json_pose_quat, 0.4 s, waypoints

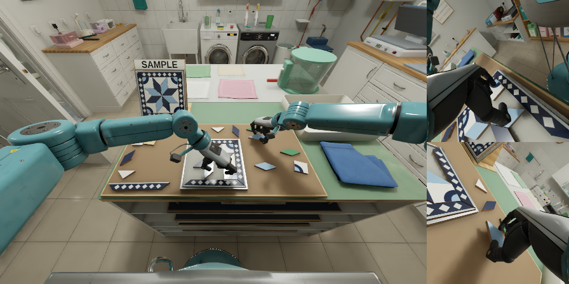R 585 -202 39, 1 0 -100, 91 41 0, 17, tips 17 25 107, 17 69 107, 6 44 64. L 403 -17 51, -2 1 -100, 22 97 0, 31, tips 16 -16 107, 16 -79 108, 7 -44 74. Base. Head 0 49. Camera 147 0 509, 66 0 -75, 0 -100 0
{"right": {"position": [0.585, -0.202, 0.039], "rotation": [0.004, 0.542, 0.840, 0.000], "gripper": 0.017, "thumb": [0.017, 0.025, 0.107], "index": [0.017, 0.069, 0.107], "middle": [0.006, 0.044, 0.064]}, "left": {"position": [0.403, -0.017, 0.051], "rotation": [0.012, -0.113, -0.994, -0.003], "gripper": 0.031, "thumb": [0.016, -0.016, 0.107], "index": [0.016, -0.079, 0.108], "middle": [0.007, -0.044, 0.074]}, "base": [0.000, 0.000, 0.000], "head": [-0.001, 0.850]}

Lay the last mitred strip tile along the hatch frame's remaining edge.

{"right": {"position": [0.546, -0.156, 0.051], "rotation": [-0.001, 0.595, 0.804, 0.005], "gripper": 0.002, "thumb": [0.018, 0.036, 0.102], "index": [0.019, 0.059, 0.103], "middle": [0.006, 0.045, 0.063]}, "left": {"position": [0.388, 0.098, 0.050], "rotation": [0.008, -0.370, -0.929, -0.004], "gripper": 0.030, "middle": [0.007, -0.043, 0.074]}, "head": [-0.004, 0.850]}
